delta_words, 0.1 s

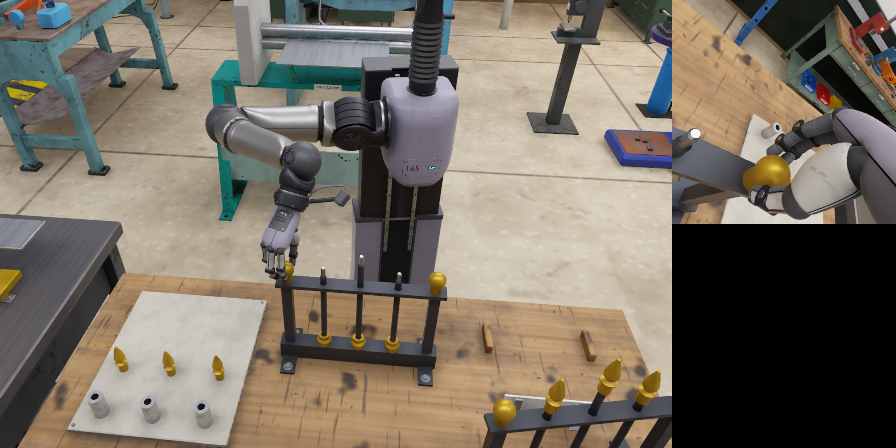R -93 677 735, 0 100 0, -46 0 -89, 26, tips 13 17 105, 20 55 106, 5 56 106, -8 34 55. Base. Camera 906, 0 61 79, 100 0 0

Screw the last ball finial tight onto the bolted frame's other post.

R away 1 close 18t505543480i497481492m499482491r500500497 B500500500
